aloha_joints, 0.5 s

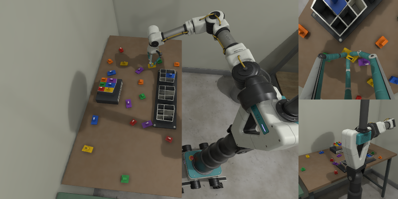R joints 59 92 -80 91 90 -69 -4, 369 -705 941, 0 0 -100, 100 5 0, 10, tips 0 -10 198, 11 6 199, -11 5 199. Torso joints 475. Base. Camera 503 196 1946, -6 -50 -86, -99 12 0
[1.035, 1.610, -1.392, 1.581, 1.579, -1.213, -0.073, 0.06, 0.000, -0.010, 0.198, 0.011, 0.006, 0.199, -0.011, 0.005, 0.199, 0.475, 0.000, 0.000, 0.000]

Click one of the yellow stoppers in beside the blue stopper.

[1.080, 1.749, -1.387, 1.853, 1.577, -1.282, -0.935, 0.00, 0.000, 0.002, 0.194, -0.010, -0.005, 0.190, 0.010, -0.005, 0.190, 0.473, 0.000, 0.000, 0.000]
